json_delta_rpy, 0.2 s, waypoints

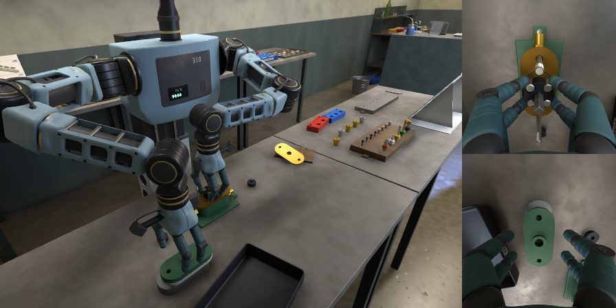R 450 -291 81, 0 0 -100, -100 2 0, 70, tips 19 -43 131, 19 43 131, -19 43 131, -19 -43 131. L 323 -98 70, 0 0 -100, 100 -2 0, 27, tips 19 21 130, 19 -22 130, -19 -23 130, -19 23 131. Base. Camera 834 -503 554, -63 60 -49, 70 72 -2

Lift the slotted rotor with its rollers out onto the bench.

{"right": {"position": {"x": 0.0, "y": -1.3, "z": -0.3}, "rotation": {"roll": 0.2, "pitch": -0.2, "yaw": -0.1}, "thumb": {"thumb_x": 0.0, "thumb_y": -0.4, "thumb_z": -0.1}, "index": {"index_x": 0.0, "index_y": 1.0, "index_z": -0.1}, "middle": {"middle_x": 0.0, "middle_y": 1.0, "middle_z": -0.1}, "ring": {"ring_x": 0.0, "ring_y": 0.4, "ring_z": 0.0}}, "left": {"position": {"x": -0.2, "y": -0.7, "z": 0.4}, "grip": 0.11, "thumb": {"thumb_x": -0.3, "thumb_y": -6.8, "thumb_z": -1.9}, "index": {"index_x": 0.0, "index_y": 11.1, "index_z": -3.4}, "middle": {"middle_x": 0.0, "middle_y": 10.4, "middle_z": -3.4}, "ring": {"ring_x": 0.0, "ring_y": -13.0, "ring_z": -4.0}}, "base": {"forward": -0.2, "left": 0.2, "turn_left": 0.0}}
